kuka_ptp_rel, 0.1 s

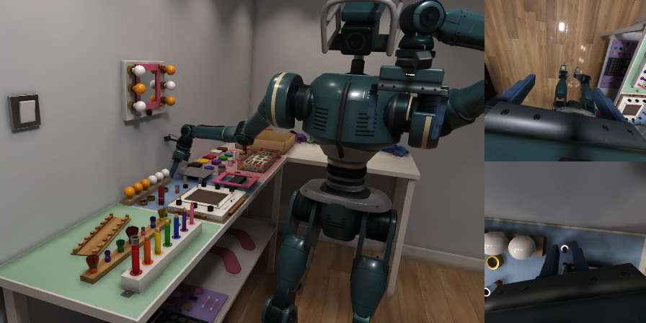R joints -45 38 87 48 58 -68 -32, -97 -797 34, 18 -31 -93, -88 -47 -1, 24. L joints 133 43 -102 106 -55 98 -117, 379 173 438, 0 0 -100, 0 -100 0, 110. Torso joints 456. Base. Camera 1166 226 556, -85 -45 -27, -48 88 5

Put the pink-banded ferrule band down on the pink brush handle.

R: PTP_REL {A1 0.06, A2 0.04, A3 -0.04, A4 -0.12, A5 -0.01, A6 0.06, A7 -0.05}
